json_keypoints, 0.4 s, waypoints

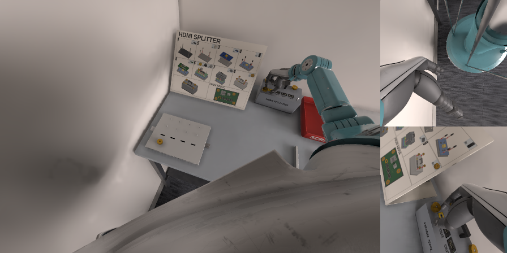R 432 -622 952, 2 1 -100, 98 -17 2, 16, tips 15 25 124, 15 67 125, 7 44 74. L -23 257 644, -71 0 -70, -70 3 71, 96, tips 15 12 123, 21 -106 124, 4 -106 125. Base. Head -26 57. Camera 94 -30 1480, 49 -23 -84, -43 -90 0
{"right": {"points": [429.8, -622.5, 1071.5, 414.7, -618.6, 951.2, 449.9, -624.7, 951.9], "thumb": [15.4, 24.6, 124.4], "index": [15.1, 66.8, 125.1], "middle": [6.6, 43.7, 74.1]}, "left": {"points": [62.8, 256.9, 728.5, -63.3, 258.2, 685.3, 18.2, 254.9, 602.9], "thumb": [15.1, 12.0, 123.1], "index": [21.2, -105.7, 124.2], "middle": [4.1, -106.2, 125.3]}, "base": [0.0, 0.0, 0.000], "head": [-0.445, 1.001]}

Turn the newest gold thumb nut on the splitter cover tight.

{"right": {"points": [435.4, -622.4, 1071.5, 419.7, -618.9, 951.2, 454.6, -625.0, 951.7], "thumb": [15.5, 24.9, 124.5], "index": [15.3, 68.3, 125.3], "middle": [6.6, 43.7, 74.2]}, "left": {"points": [63.4, 256.4, 728.1, -62.9, 258.0, 685.6, 18.2, 255.0, 602.7]}, "base": [-0.2, 0.5, 0.000], "head": [-0.443, 1.001]}
